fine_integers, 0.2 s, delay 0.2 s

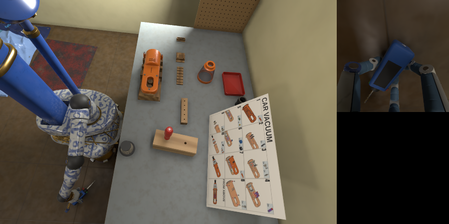R -42 -510 25, 0 -1 -100, -81 58 -1, 39, tips 0 -36 146, 16 16 143, -17 16 143. Base. Camera 529 -482 1582, 6 44 -90, 100 4 8
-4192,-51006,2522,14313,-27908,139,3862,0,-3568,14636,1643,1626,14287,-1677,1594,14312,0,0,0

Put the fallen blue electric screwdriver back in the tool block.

-4190,-50942,6643,14308,-27927,134,2205,0,-880,13631,149,22,13341,-85,16,13271,-8,-1,1
